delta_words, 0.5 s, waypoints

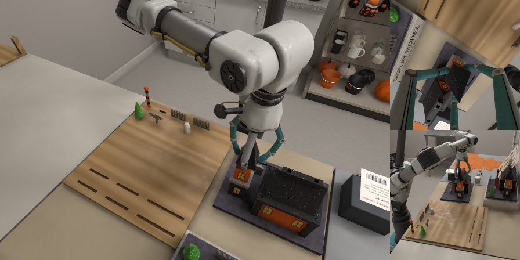R 136 467 333, 2 100 2, 43 -3 90, 42, tips 0 -21 198, 27 13 200, -28 13 200. Base. Camera 651, 1 74 68, 100 -1 0

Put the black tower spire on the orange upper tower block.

R left 3 down 4 near 2 tipnear 2 cw 3 tipleft 2 close 15t500510497i477490493m523490493 B500500500
